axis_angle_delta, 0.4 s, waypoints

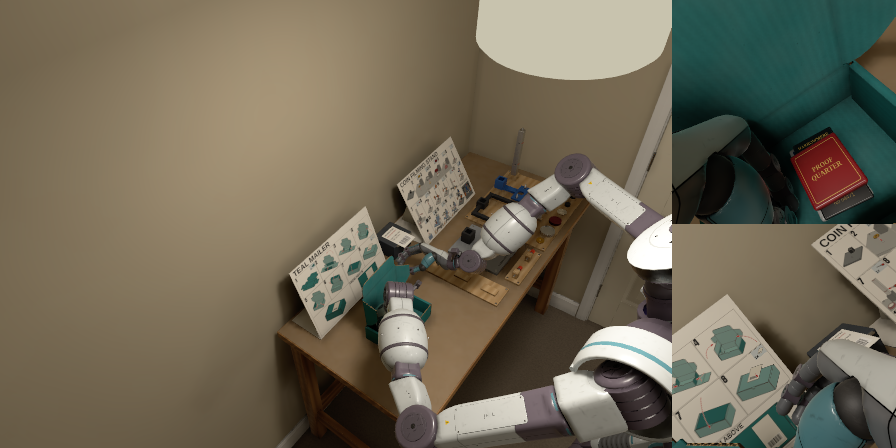R 846 -42 111, 48 79 -38, 86 -52 -1, 36, tips 21 32 152, 30 89 154, 6 89 154. L 724 155 12, -36 -5 -93, -93 -11 36, 0, tips 20 -48 153, 30 -61 153, 6 -63 154. Base. Camera 34 973 1493, 56 -49 -66, -71 -70 -8

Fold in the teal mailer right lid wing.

right position: -2.4 2.3 0.2; rotation: -0.09 0.01 1.00 7.3; gripper: 4.9; thumb: 0.0 -1.2 0.2; index: 0.0 0.1 0.0; middle: 0.0 0.0 0.0
left position: -0.3 0.0 -0.7; rotation: 0.26 0.87 -0.41 0.8; thumb: 0.1 -0.3 -0.1; index: 0.1 -0.2 0.1; middle: 0.0 0.1 0.0
base: 0.0 0.0 0.0
